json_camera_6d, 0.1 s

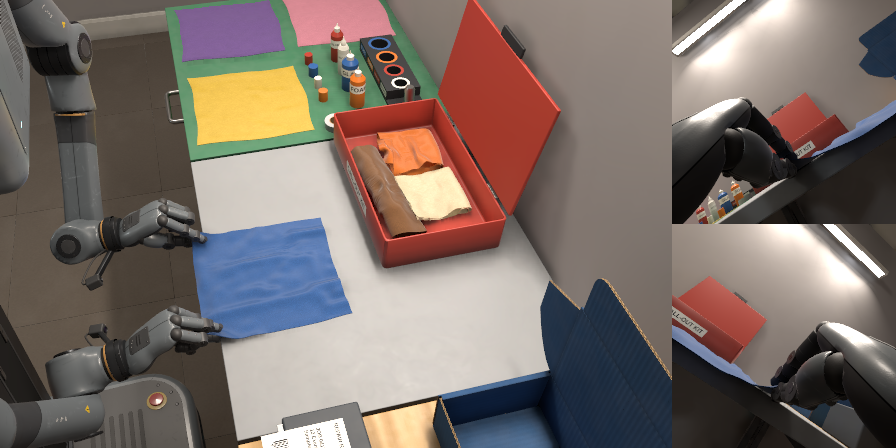R -198 175 1154, 85 15 51, 45 -71 -54, 0, tips 15 38 125, 24 50 125, 6 44 68, -13 40 60. L -252 24 1301, 87 25 42, -47 66 58, 0, tips 16 -38 125, 24 -50 125, 6 -44 71, -13 -40 62. Base. Camera 971, 1 -69 -72
{"right": {"position": [-0.198, 0.175, 1.154], "rotation": [-0.287, -0.684, 0.670, 0.451, -0.714, -0.536], "gripper": 0.000, "thumb": [0.015, 0.038, 0.125], "index": [0.024, 0.050, 0.125], "middle": [0.006, 0.044, 0.068], "ring": [-0.013, 0.040, 0.060]}, "left": {"position": [-0.252, 0.024, 1.301], "rotation": [0.133, 0.708, -0.693, -0.473, 0.660, 0.583], "gripper": 0.000, "thumb": [0.016, -0.038, 0.125], "index": [0.024, -0.050, 0.125], "middle": [0.006, -0.044, 0.071], "ring": [-0.013, -0.040, 0.062]}, "base": [0.000, 0.000, 0.000]}

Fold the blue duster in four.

{"right": {"position": [-0.197, 0.177, 1.156], "rotation": [-0.287, -0.684, 0.670, 0.450, -0.714, -0.536], "gripper": 0.001, "thumb": [0.018, 0.055, 0.120], "index": [0.023, 0.038, 0.120], "middle": [0.006, 0.044, 0.065], "ring": [-0.013, 0.041, 0.058]}, "left": {"position": [-0.251, 0.024, 1.303], "rotation": [0.134, 0.709, -0.692, -0.472, 0.660, 0.584], "gripper": 0.000, "thumb": [0.018, -0.054, 0.119], "index": [0.023, -0.039, 0.120], "middle": [0.006, -0.044, 0.068], "ring": [-0.013, -0.040, 0.059]}, "base": [0.000, 0.000, 0.000]}
